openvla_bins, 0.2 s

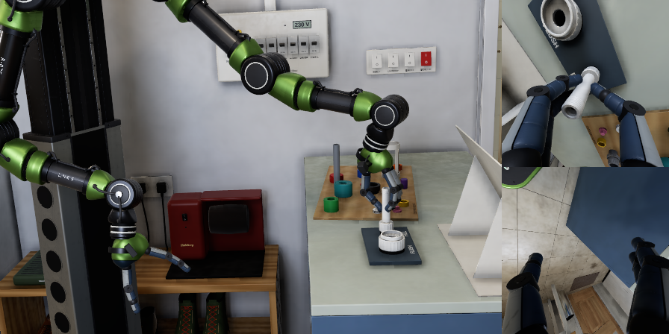R -214 282 1584, 60 78 17, 75 -62 23, 126, tips 0 -75 146, 12 74 147, -12 74 147. L 331 94 1655, 25 96 10, -75 13 64, 10, tips 0 15 144, 12 -12 146, -12 -12 146. Base. Camera 1500, -5 -97 -26

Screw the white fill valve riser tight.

128 128 128 128 128 128 255 128 128 128 128 128 128 128 128 128 129 129 129 132 209 150 0 128 128 128 128 128 128 128 128 128 128 128 128
